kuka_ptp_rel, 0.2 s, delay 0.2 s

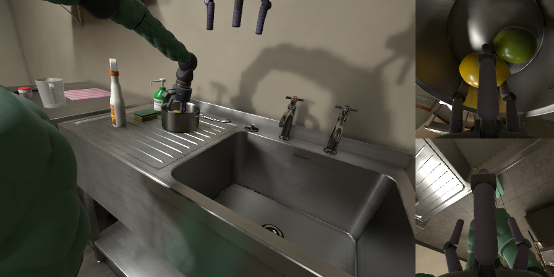R joints -8 9 11 107 -24 58 21, 459 -188 647, 0 0 -100, 0 -100 0, 102. L joints 2 84 0 39 -32 65 45, 700 185 320, -9 15 -98, 49 -85 -18, 60. Torso joints 421. Camera 79 -394 610, 77 50 -41, 57 -82 8

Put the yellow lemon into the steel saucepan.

L: GRIP(73.0)
